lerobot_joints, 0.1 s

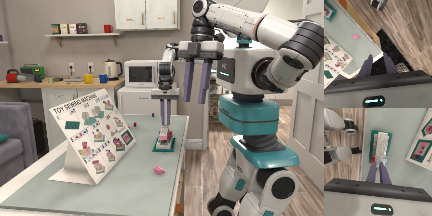R joints 106 40 -108 120 -83 78 1, 378 -146 931, 0 -1 -100, 97 -24 0, 13. L joints 134 65 -97 121 -69 110 -81, 354 313 1141, 15 13 -98, -68 73 -1, 41. Torso joints 367. Base. Camera 541 1061 1303, -12 -96 -24, -99 12 -2
{"right_j1.pos": 106.0, "right_j2.pos": 39.9, "right_j3.pos": -108.5, "right_j4.pos": 119.7, "right_j5.pos": -83.4, "right_j6.pos": 77.5, "right_j7.pos": 0.9, "right_grip.pos": 10, "left_j1.pos": 133.9, "left_j2.pos": 65.2, "left_j3.pos": -97.4, "left_j4.pos": 120.8, "left_j5.pos": -68.7, "left_j6.pos": 109.7, "left_j7.pos": -81.1, "left_grip.pos": 32, "t1.pos": 366.9, "forward.pos": 0.0, "left.pos": 0.0, "turn_left.pos": 0.0}

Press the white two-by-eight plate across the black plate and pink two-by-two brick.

{"right_j1.pos": 105.3, "right_j2.pos": 39.7, "right_j3.pos": -108.9, "right_j4.pos": 119.6, "right_j5.pos": -84.2, "right_j6.pos": 77.0, "right_j7.pos": 1.1, "right_grip.pos": 10, "left_j1.pos": 133.8, "left_j2.pos": 65.1, "left_j3.pos": -97.5, "left_j4.pos": 120.7, "left_j5.pos": -68.7, "left_j6.pos": 109.7, "left_j7.pos": -81.1, "left_grip.pos": 32, "t1.pos": 366.9, "forward.pos": 0.0, "left.pos": 0.0, "turn_left.pos": 0.0}
